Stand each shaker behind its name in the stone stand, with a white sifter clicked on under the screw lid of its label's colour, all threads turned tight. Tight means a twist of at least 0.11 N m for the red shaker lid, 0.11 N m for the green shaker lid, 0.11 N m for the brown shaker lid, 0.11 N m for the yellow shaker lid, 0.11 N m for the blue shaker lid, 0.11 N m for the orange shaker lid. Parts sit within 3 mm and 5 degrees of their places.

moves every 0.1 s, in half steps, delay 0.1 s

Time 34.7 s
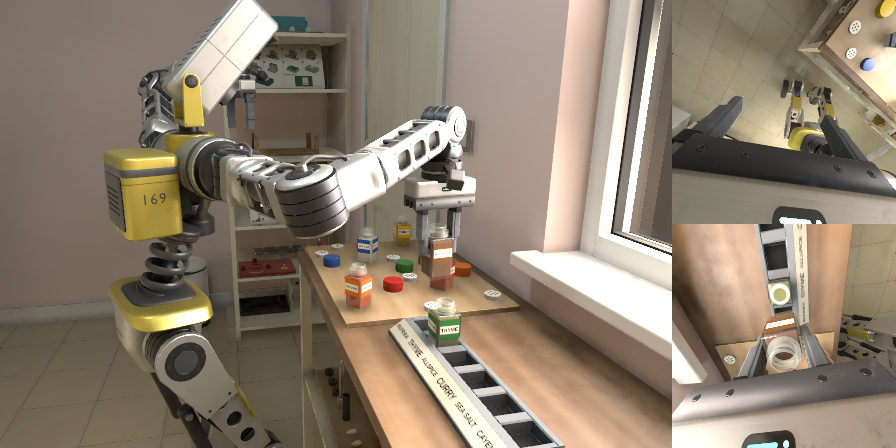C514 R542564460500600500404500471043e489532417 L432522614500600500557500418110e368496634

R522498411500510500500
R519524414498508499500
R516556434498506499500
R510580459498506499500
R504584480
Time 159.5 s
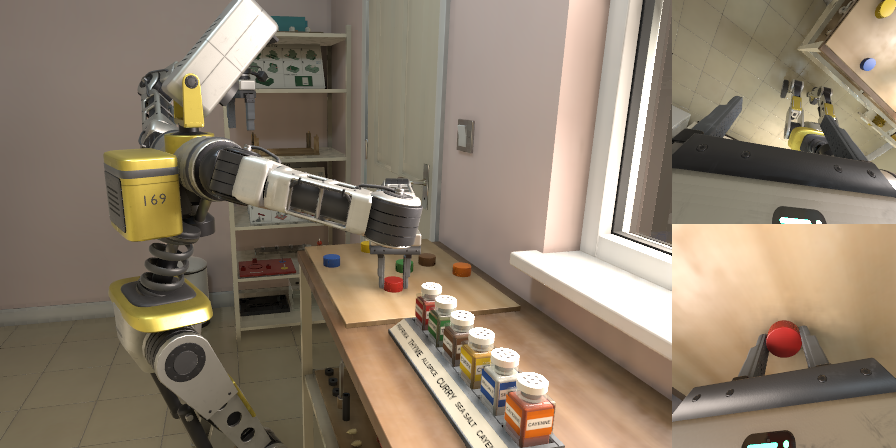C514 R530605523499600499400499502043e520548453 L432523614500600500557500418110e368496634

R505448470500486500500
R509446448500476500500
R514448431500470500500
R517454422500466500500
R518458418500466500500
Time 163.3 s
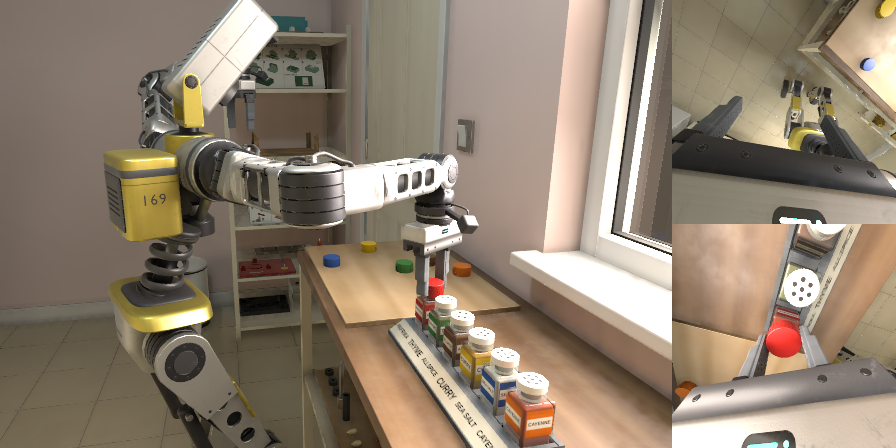C514 R541585468501600499426500433043e490530417 L432523614500600500557500418110e368496634

R500502500500592500500
R500502500500606500500
R498502499500608500500
R498502499500608500500
R498502499500608500500
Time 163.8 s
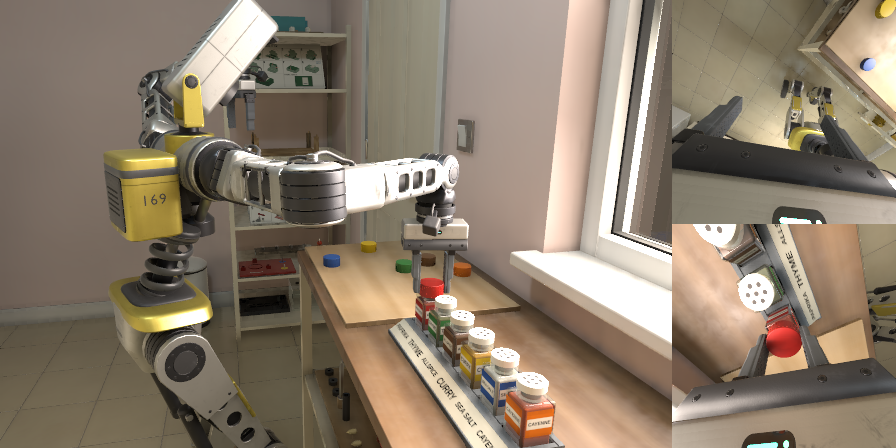C514 R541585468500600499401500513043e490530418 L432523614500600500557500418110e368496634

R500502500500610500500
R499502502500610500500
R499502502500608500500e501508498
R499502502500608500500
R499502502500608500500
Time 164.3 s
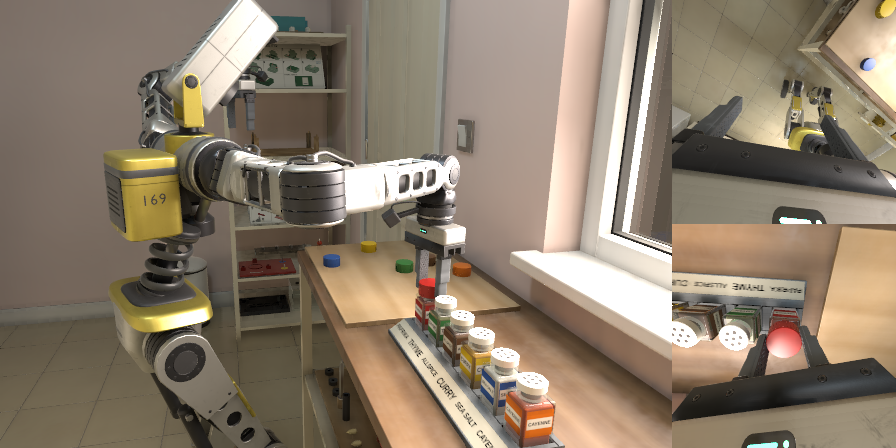C514 R541586468499600500461500592043e490530417 L432523614500600500557500418110e368496634

R499502502500608500500
R500502500502608501500
R500502500502608501500
R501502502500608500500
R501502502500600500500
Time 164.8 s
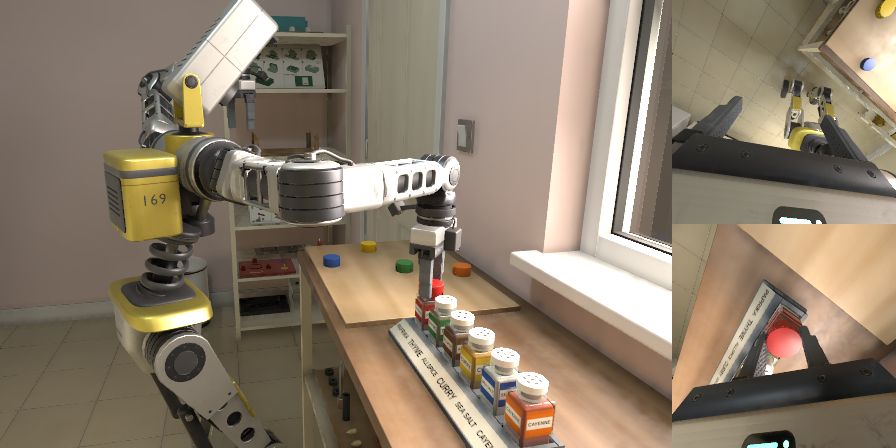C514 R541586468499600501560499580043e489529417 L432523614500600500557500418110e368496634

R501502502500562500500
R501502502500522500500
hold
hold
R500502500502498501511
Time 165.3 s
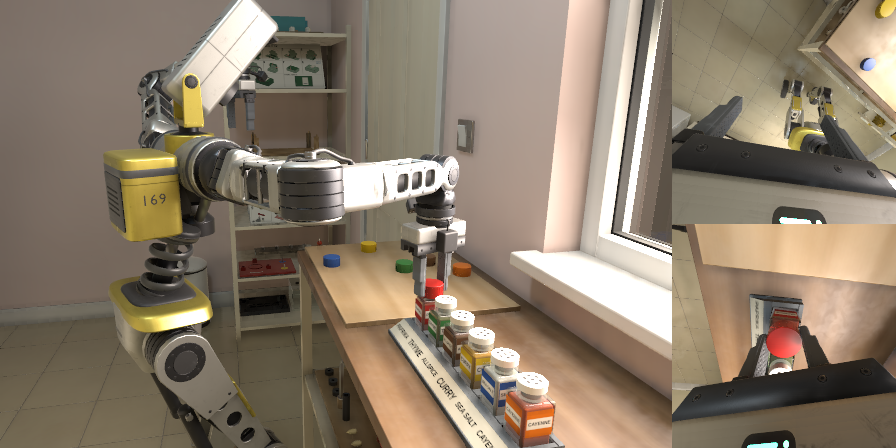C514 R541586468500600501586500551043e489529417 L432523614500600500557500418110e368496634

hold
hold
hold
R502500501500492500500
R502500501500454500500
R500500500500414500500
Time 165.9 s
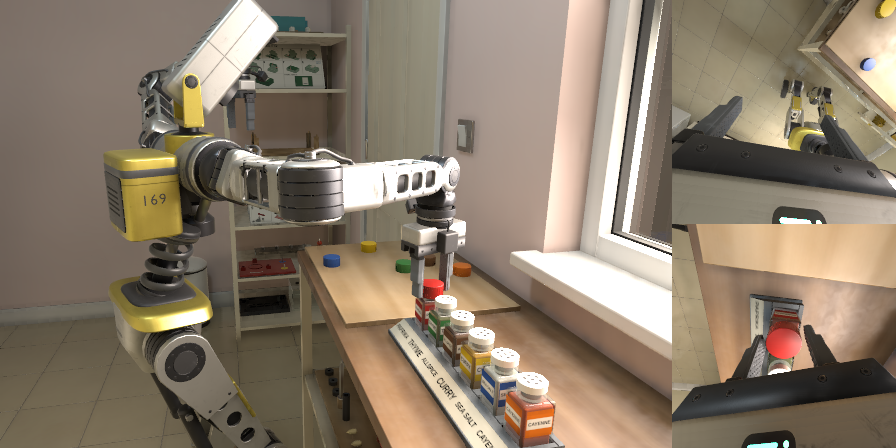C514 R541586468499600502584500554054e489529417 L432523614500600500557500418110e368496634

R498500499500396500500e501508498
R498500499501392498500
R500500500501390498500
R500500500500390500500
R502500501500392500500
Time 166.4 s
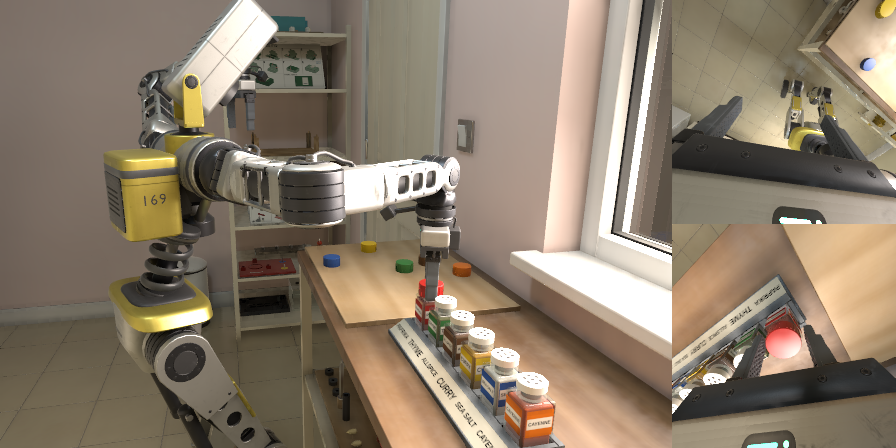C514 R540586468499600501505499600054e490530417 L432523614500600500557500418110e368496634

R500500500500392500500
R501500498500392500500
R500500500500392500500
R500500500500392500500
R500500500500392500500
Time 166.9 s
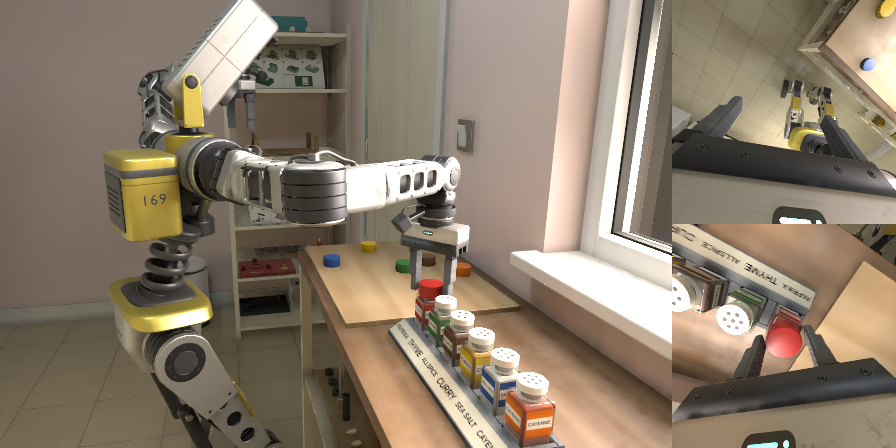C514 R541586468499600499416499555054e490530418 L432523614500600500557500418110e368496634

R500500500500392500500e499504498
R500500500500392500500
R500500500500392500500
R501500498500392500500
R500500500500390500500
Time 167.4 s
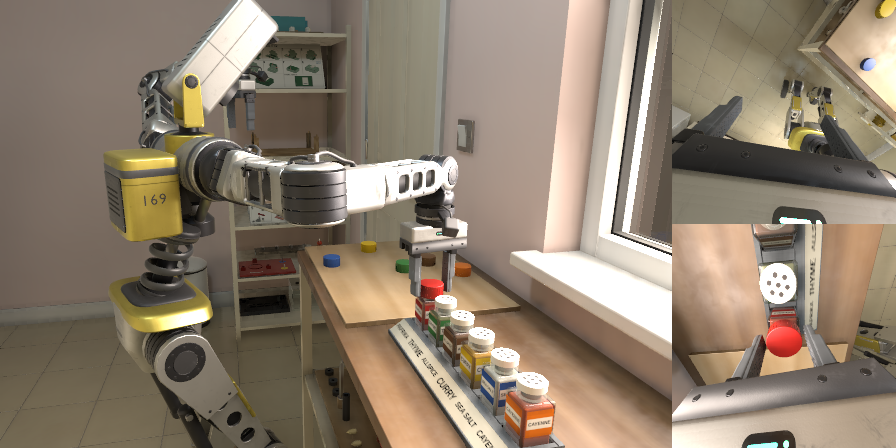C514 R541586468500600498410499456054e490530418 L432523614500600500557500418110e368496634

R500500500500390500500
R502500501500392500500e499506498
R502500501500400500500
R500500500500438500500
hold
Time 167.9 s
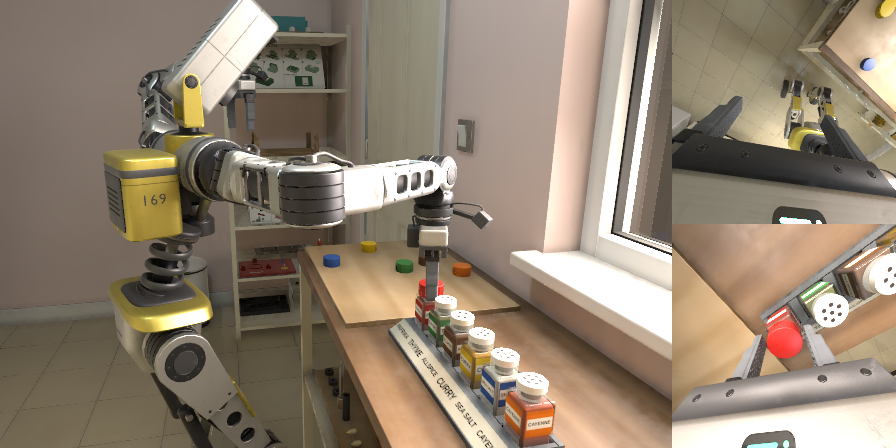C514 R541586468502600499491499400054e489530417 L432523614500600500557500418110e368496634

R500500500500498500500
hold
R500500500500500500460
R500500500500500500460
R500500500500500500460
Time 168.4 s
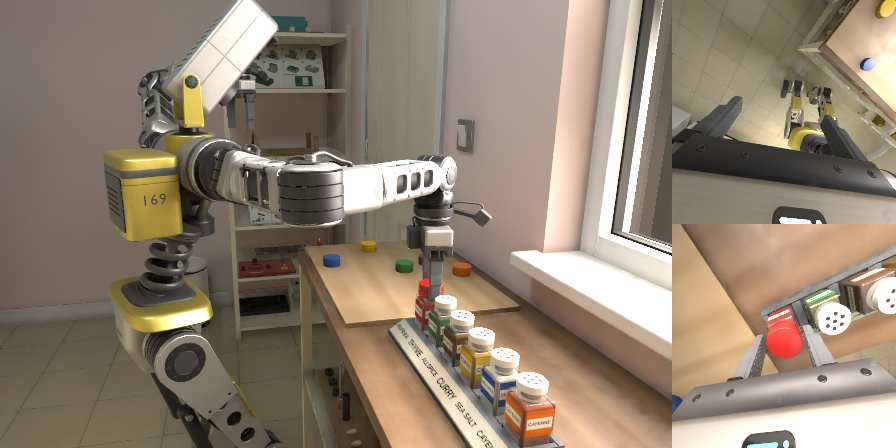C514 R541586468502600499500499400043e489530417 L432523614500600500557500418110e368496634

R500500500500500500490
R499500502500508500490
R500500500500544500490
R500502500500582500500
R500502500502600501500
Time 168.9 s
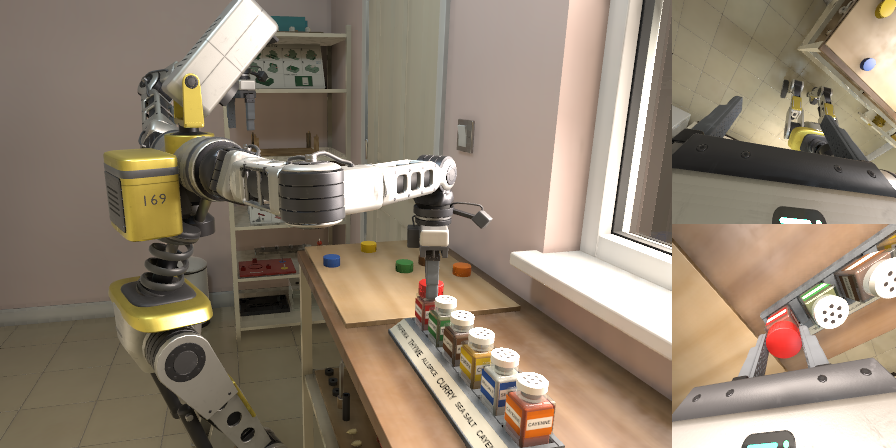C514 R541586468502600499477499403043e489530417 L432523614500600500557500418110e368496634

R500502500502602501500
R499502502500604500500
R499502502500604500500
R499502502502602501500
R499502502502602501500e504506501
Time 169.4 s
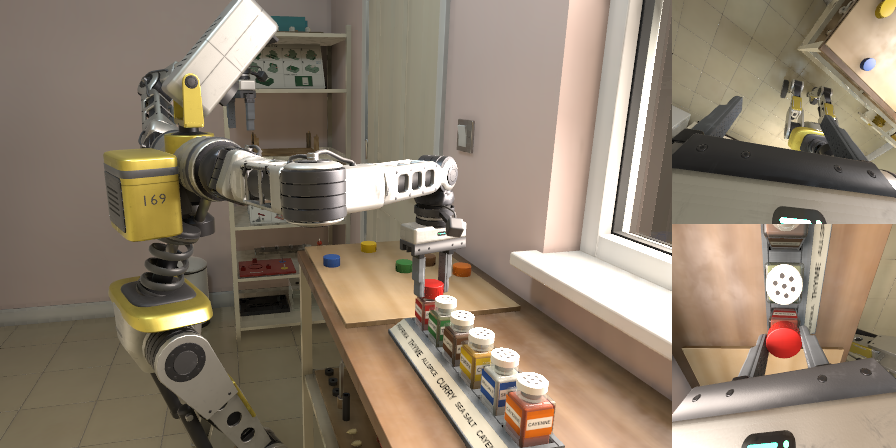C514 R541586468500600498406500466043e490529418 L432523614500600500557500418110e368496634

R499502502502604501500
R499502502500604500500
R499502502500602500500
R499504502502602501500
R499504502502604501500
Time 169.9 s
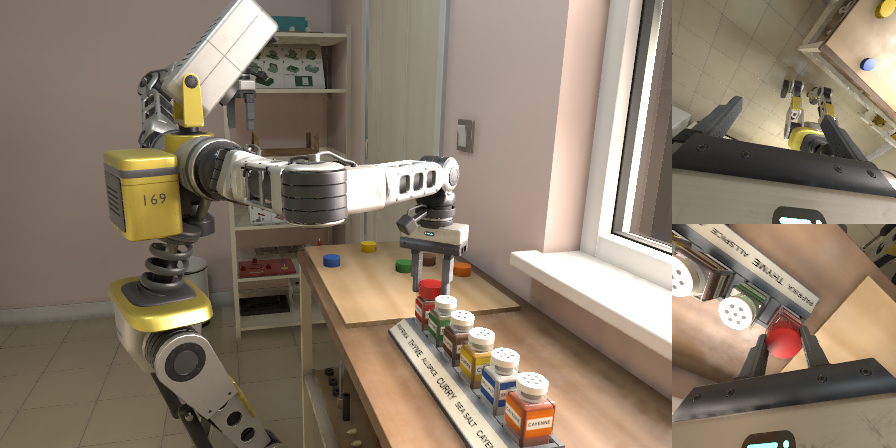C514 R541586468499600498420500559043e490530418 L432523614500600500557500418110e368496634

R501502502500604500500
R501504502500602500500
R501504502502602499500e497504497
R501504502502604499500
R501504502500604500500
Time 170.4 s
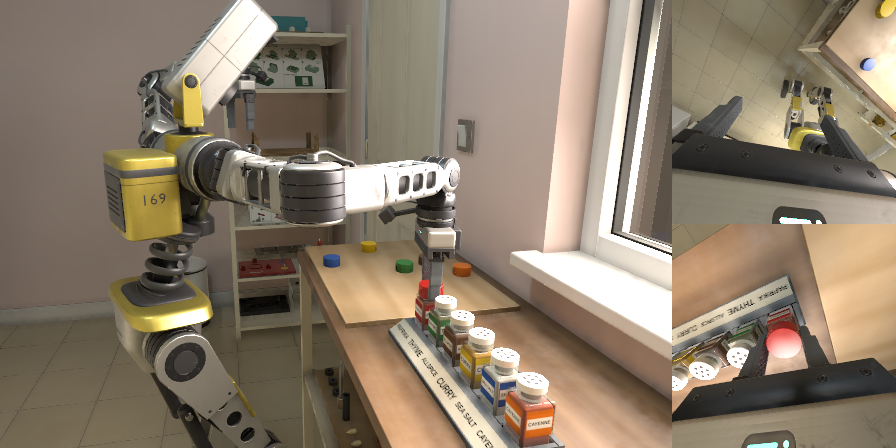C514 R540587468499600500506500600043e490530417 L431523614500600500557500418110e368496634

R501504502500604500500
R502504501501602498500
R502504501501602498500
R502504501500604500500
R502504501500604500500
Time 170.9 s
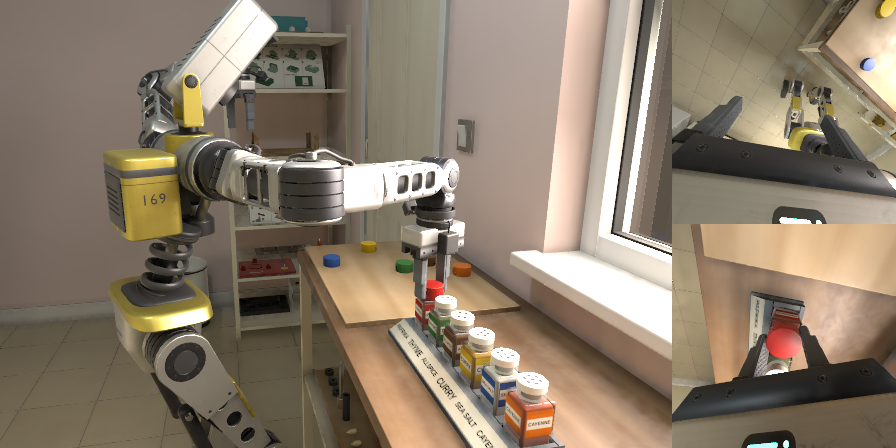C514 R541587468500600501587500550043e489529417 L431523614500600500557500418110e368496634

R502504501500596500500e499506498
R500504500500560500500
hold
hold
hold
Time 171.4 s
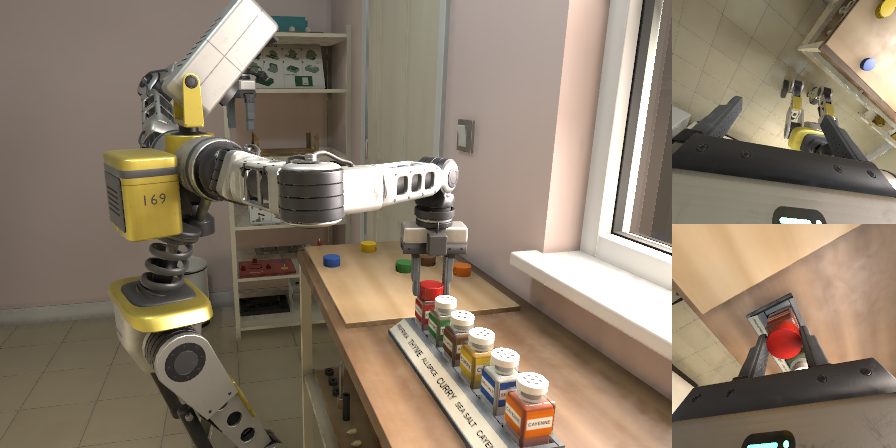C514 R541587468500600501600500499043e489530417 L432523614500600500557500418110e368496634

R500500500500500500500
hold
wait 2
R500500500500502500513
hold
R500500500500500500500
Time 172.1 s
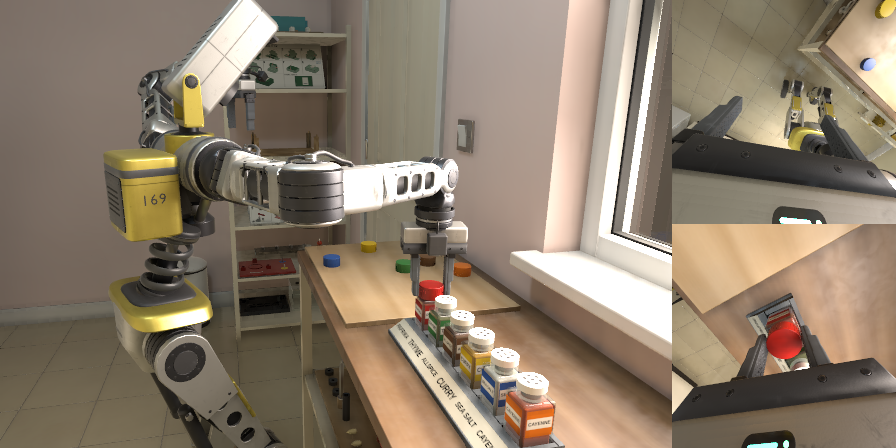C514 R541587468500600501600500499056e489530417 L432523614500600500557500418110e368496634

hold
R500492500500502500500
R500474500500506500500
R499454502
R498432508500498500500
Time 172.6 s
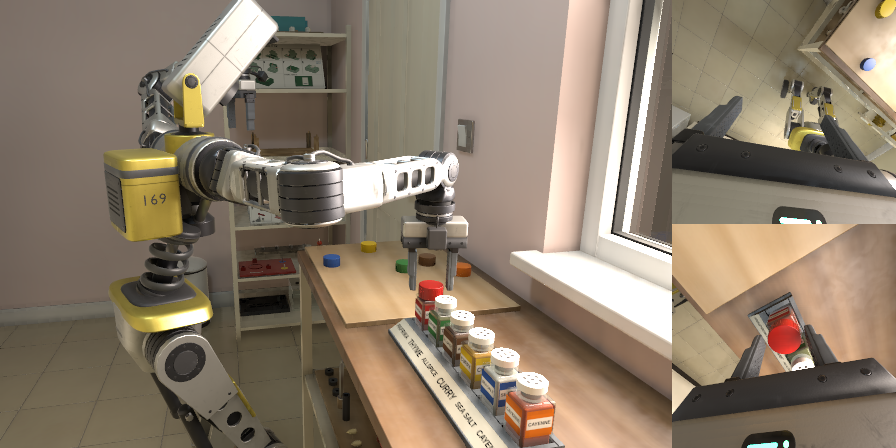C514 R541583468500600501600500496056e489530417 L432523614500600500557500418110e368496634

R489434524500488500500
R474466553500476500500
R465496577500468500500
R461514582500466500500
R460522584500464500500
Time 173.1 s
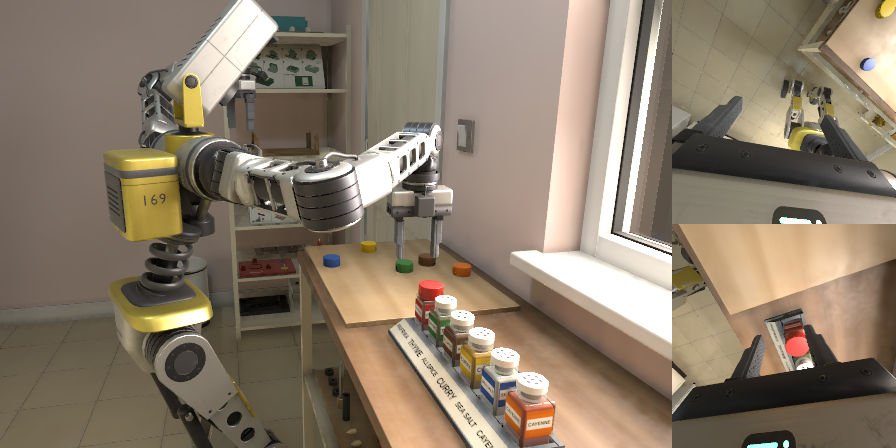C514 R535573482501600501599499516056e495531420 L432523614500600500557500418110e368496634

R460522584500464500500
R460522584500466500500
R458522584499466502500
R459522582499464502500e554520564
R461522582502464501500
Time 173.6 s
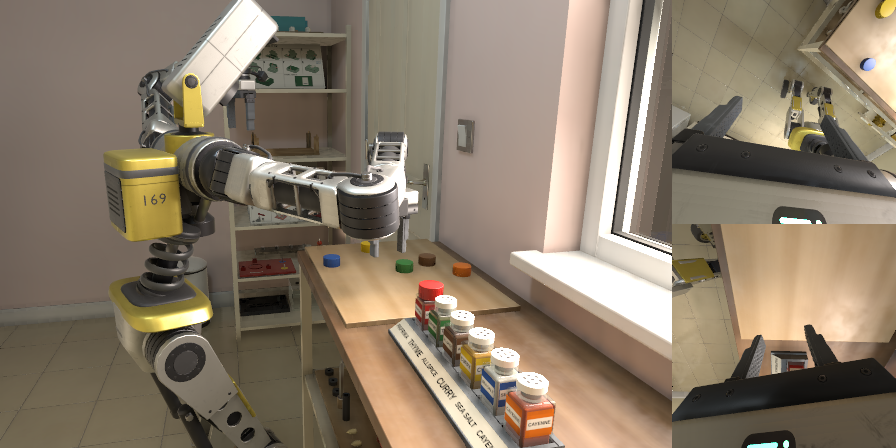C514 R523579505500600500588500548056e509538433 L432523614500600500557500418110e368496634

R461522582502466501500
R459522582500466500500
R460522584500466500500
R460522584500466500500
R460522584502464501500
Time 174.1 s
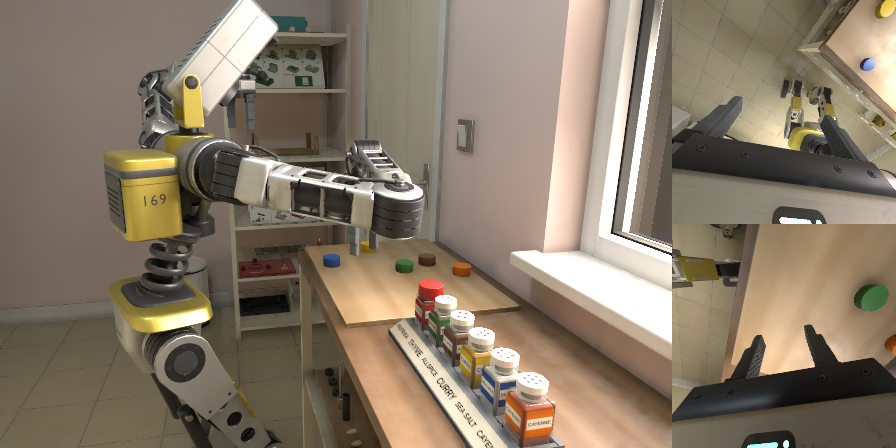C514 R512585528500600500567500574056e522544456 L432523614500600500557500418110e368496634

R461522582502464501500
R459522582500466500500
R459522582500466500500
R462520580502466499500
R465518575502468499500
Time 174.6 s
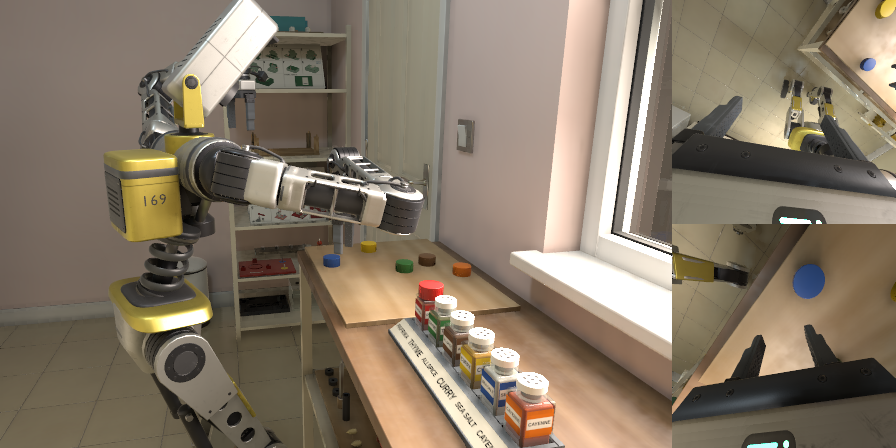C514 R501592552499600500538501593056e526550483 L432523614500600500557500418110e368496634

R470516566500472500500
R477512549500480500500
R485508531502488501500
R494504515502494501500
R499502504
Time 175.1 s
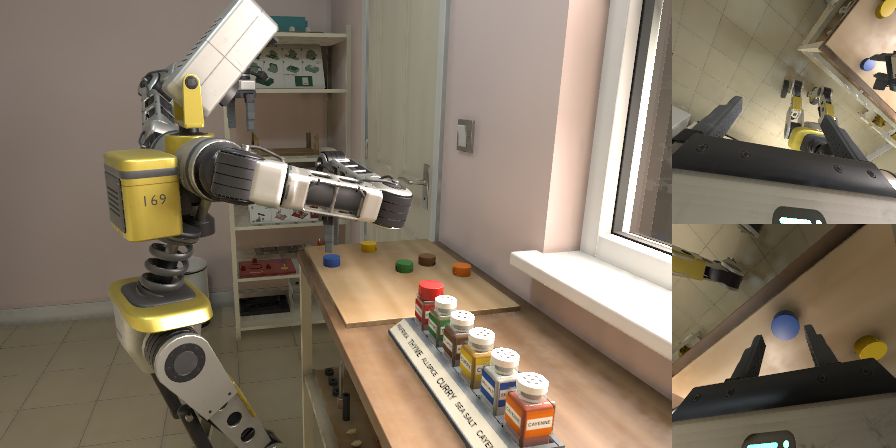C514 R495595566499600500519500598056e524552500 L432523614500600500557500418110e368496634

hold
hold
R500520500
R500538500
R501540498
R502534499
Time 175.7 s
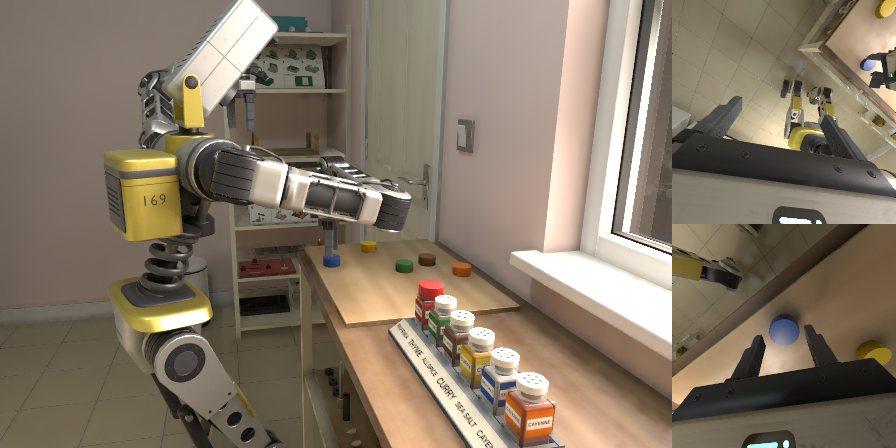C514 R495600566499600500518500598056e523554500 L432523614500600500557500418110e368496634

R500524500
R500514500
hold
hold
R500500500
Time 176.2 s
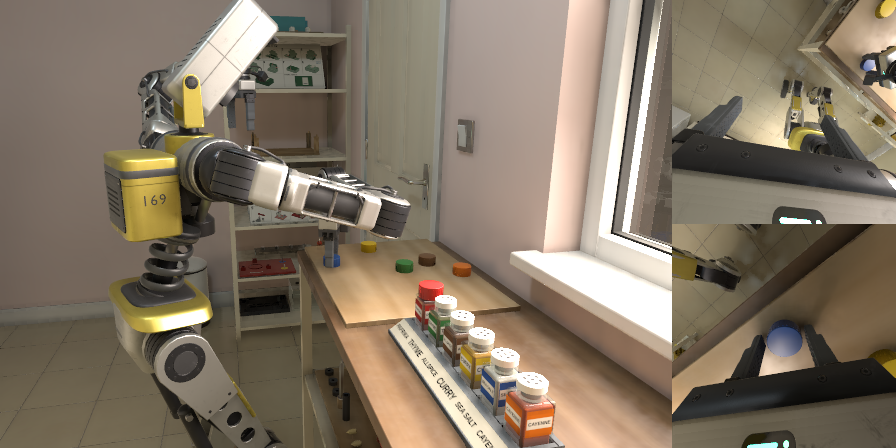C514 R495605566499600500518500598056e523557499 L432523614500600500557500418110e368496634

hold
R500500500500500500460
R500500500500500500460
R500500500500500500460
R500500500500500500490
R500500500500500500490
R500500500500500500490
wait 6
R500476500
R502452494500498500500
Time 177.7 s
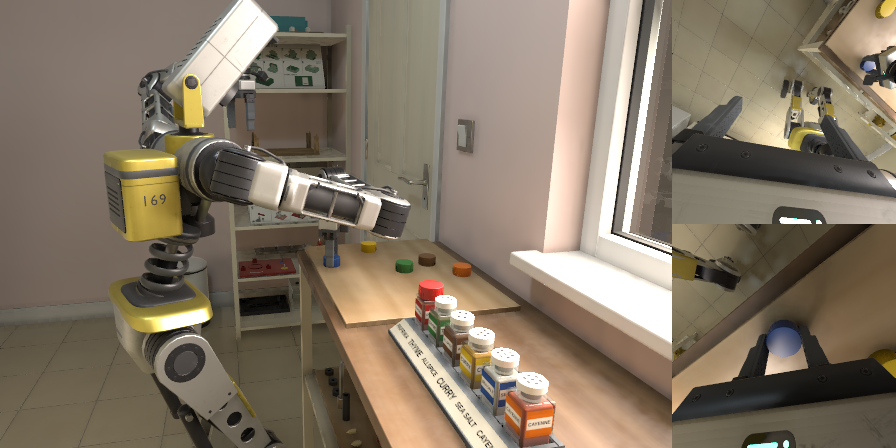C514 R495605566499600500518500598043e522557499 L432523614500600500557500418110e368496634

R509436478500488500500
R517430457500478500500e517456463
R526438435500470500500e521442437
R530454419500464500500e517452413
R533470410499462502500e509470400
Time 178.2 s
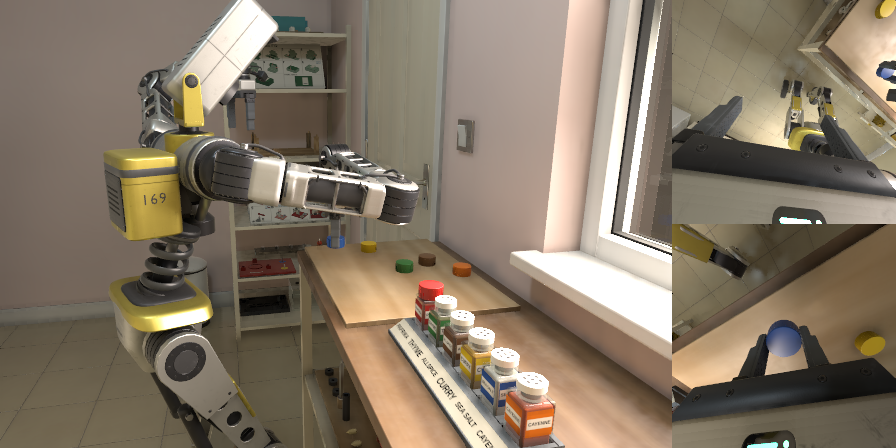C514 R499589557500600501503499600043e526546491 L432522614500600500557500418110e368496634

R534480406498462501500
R534484406498464499500
R536486406500464500500
R537488405500462500500
R537488405498462499500
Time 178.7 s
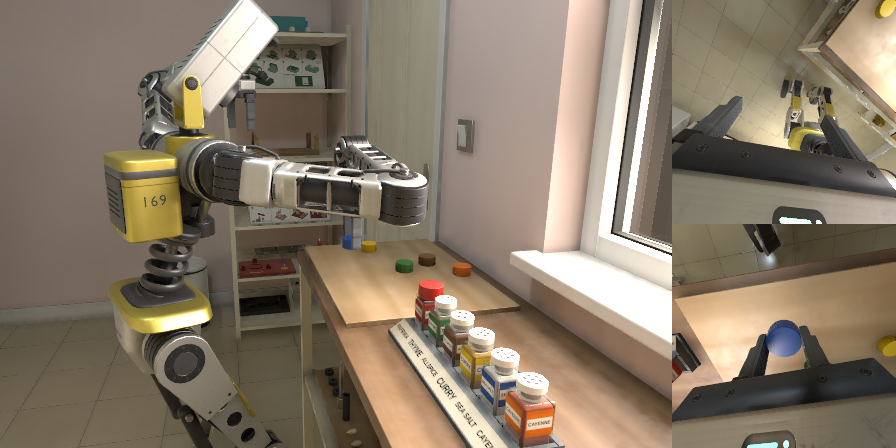C514 R508583531499600501468499595043e525541461 L432522614500600500557500418110e368497634

R536488406498464499500
R534488406500462500500
R536486406500462500500
R536486406498462499500
R536488406498462499500
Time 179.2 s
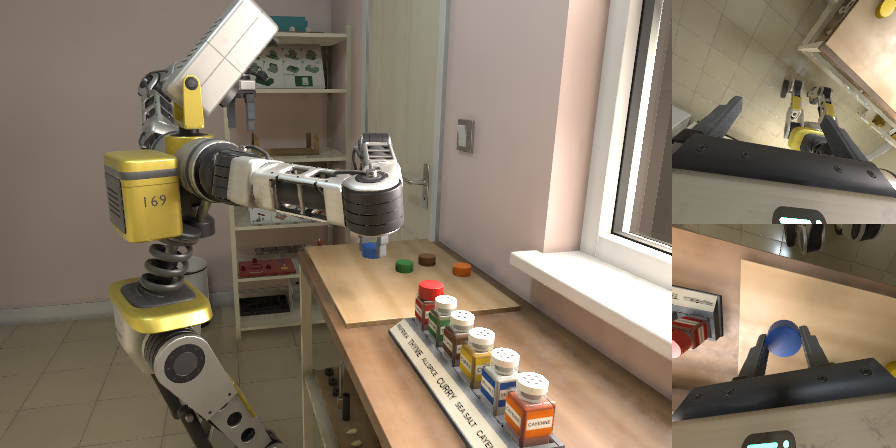C514 R518579504499600501436499577043e509537433 L432523614500600500557500418110e368497634

R537488405500462500500
R537486405500462500500
R536486406498462499500
R536488406498462499500
R536488406498462499500
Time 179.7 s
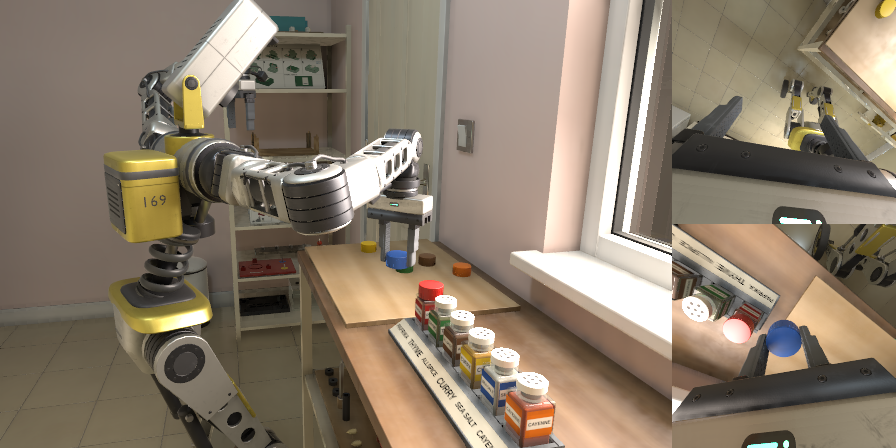C514 R528575478499600500413499550043e490531417 L432523614500600500557500418110e368497634

R534486406500462500500
R534486406500462500500
R537488405499462498500
R537488405499462498500
R536486406498462499500
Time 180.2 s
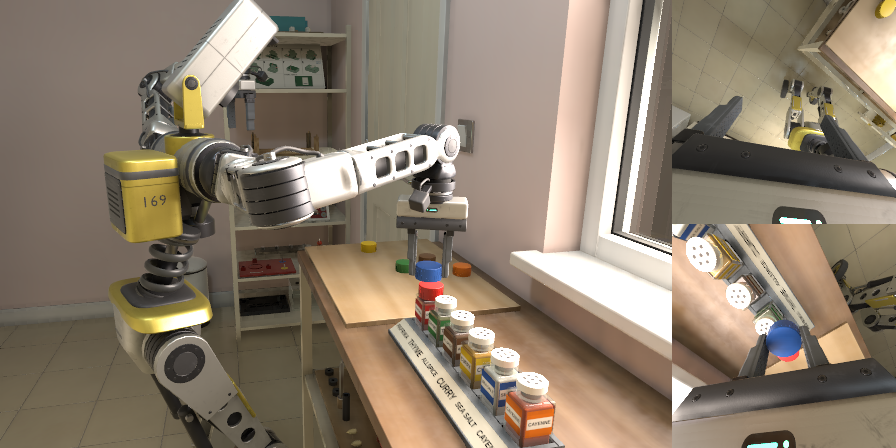C514 R537572451500600500401500516043e478528412 L432523614500600500557500418110e368497634

R536486406498462499500e502502501
R536488406500462500500e506504502
R536490406500462500500e512502503
R536498406498462499500e521504506
R536508408498462499500
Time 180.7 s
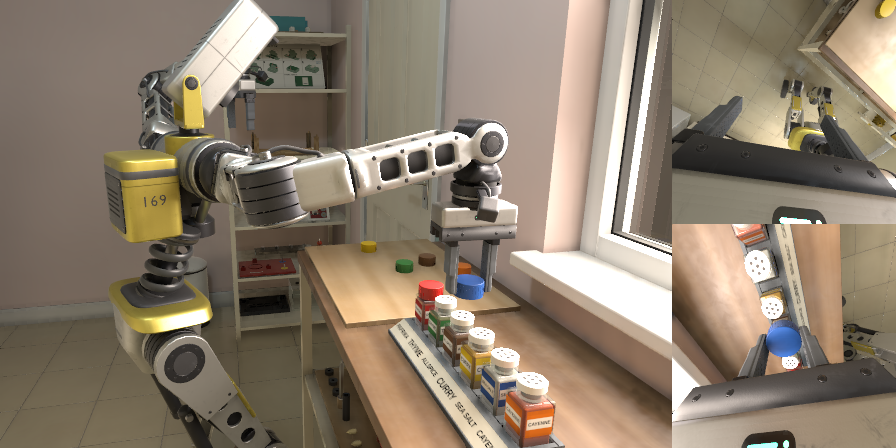C514 R547568424499600501402500480043e478528412 L432522614500600500557500418110e368496634

R532528422498466499500
R526546441499472498500
R514550467499482498500
R505542489498494499500
R502524499
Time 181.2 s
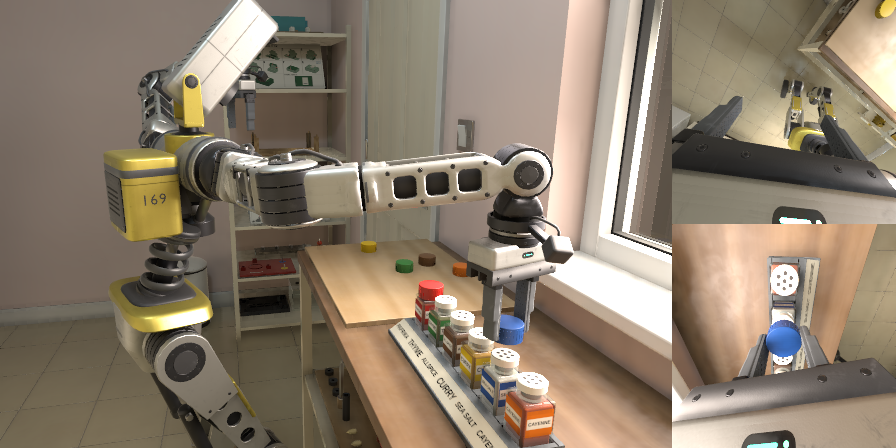C514 R554577406500600500411500454043e483529414 L432523614500600500557500418110e368496634

hold
hold
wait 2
R499504502
R499508502
R500510500
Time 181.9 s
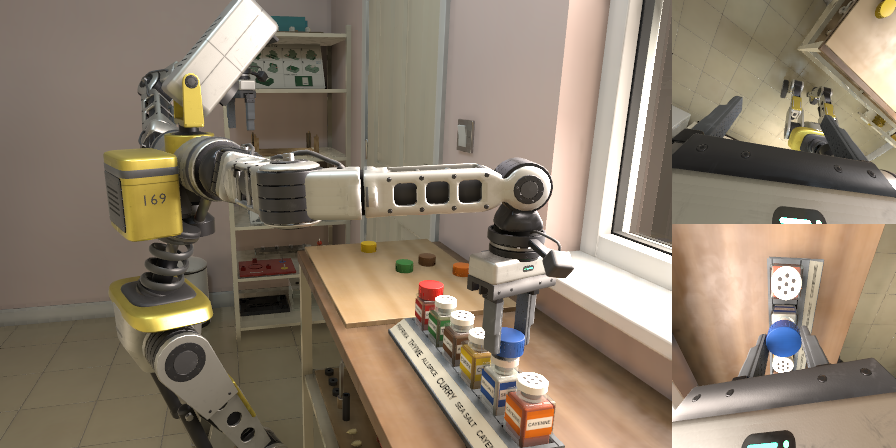C514 R554580406500600499411500454043e483529414 L432523614500600500557500418110e368496634

R502510501
R502510501
R500510500
R500512500
R500512500
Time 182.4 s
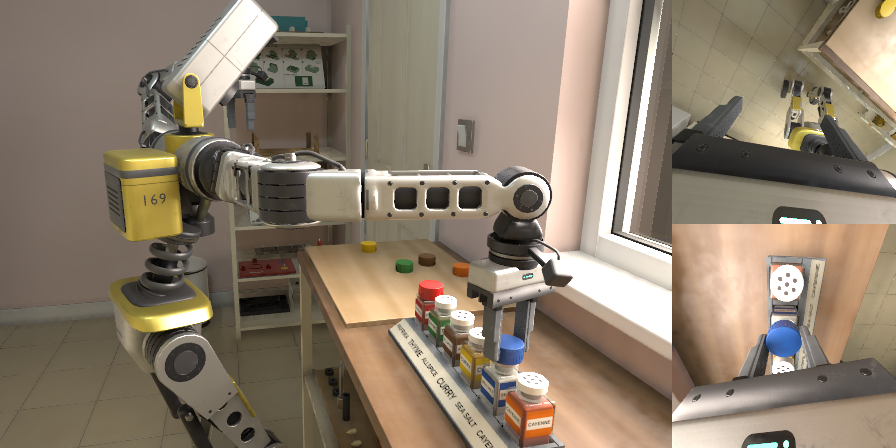C514 R554583406500600499411499454043e483529414 L432523614500600500557500418110e368496634

R500510500
R500510500
R500510500
R500512500
R500516500
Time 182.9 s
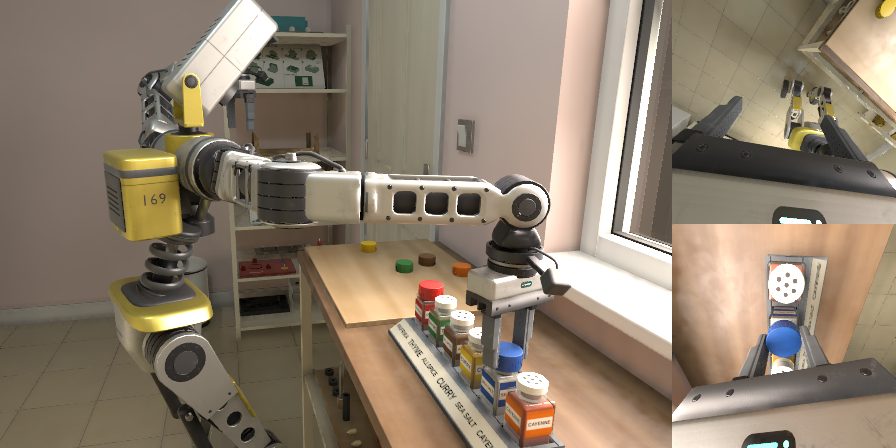C514 R554585406500600499411500454043e483529414 L431523614500600500557500418110e368496634

R502502501
hold
hold
hold
hold
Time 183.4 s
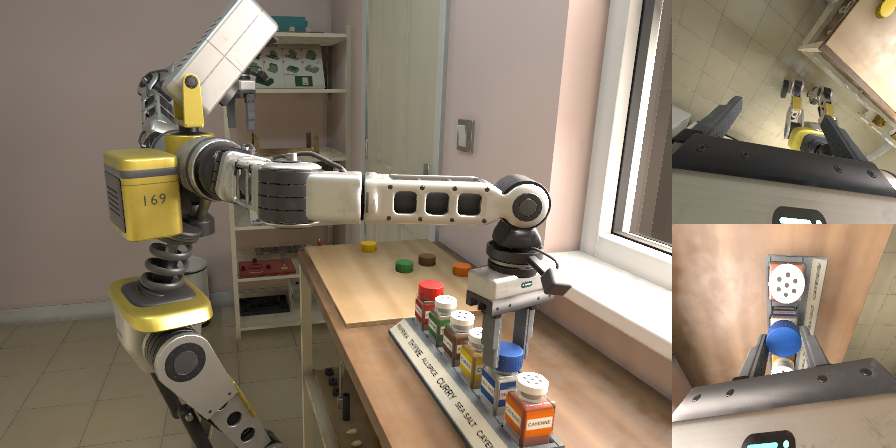C514 R554585406500600499411500454043e483529414 L432523614500600500557500418110e368496634

hold
R500502500500546500500
R500504500500592500500
R500504500500606500500
R500504500500608500500
R500504500500610500500e500502500
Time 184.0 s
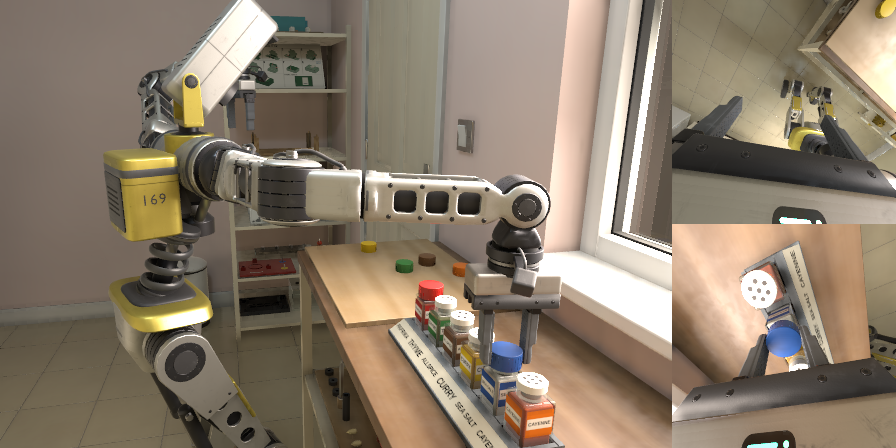C514 R554585406500600499400500507043e483528414 L431523614500600500557500418110e368496634

R499504502500608500500
R499504502500608500500
R499504502500610500500
R502504501502610501500e502504501
R502504501502608501500
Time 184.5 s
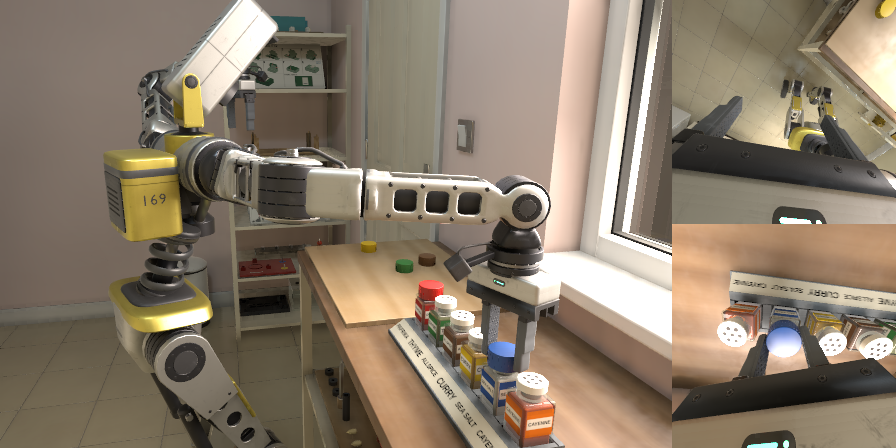C514 R554585406499600499456500590043e483528414 L432523614500600500557500418110e368496634

R501504502500608500500
R499504502500608500500
R501504502500608500500e498504499
R501504502500608500500
R501504502500608500500
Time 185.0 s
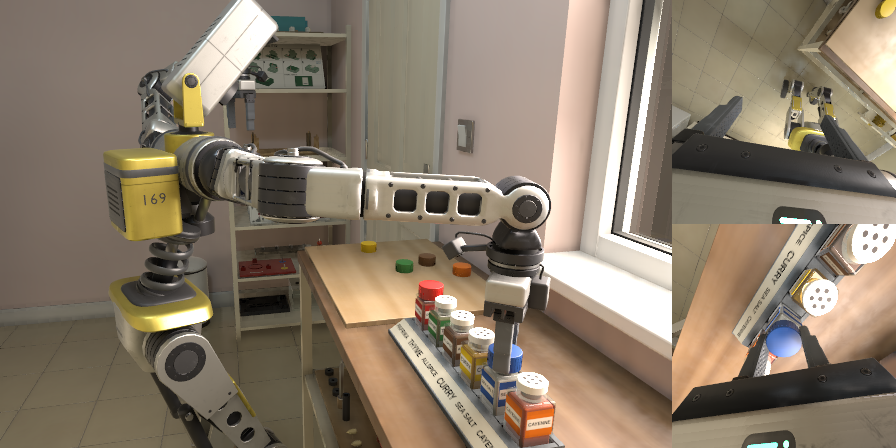C514 R554586406500600500555500583043e483528414 L432523614500600500557500418110e368496634

R502504501501602498500
R502504501502564499500
hold
R501504502500502500500
hold
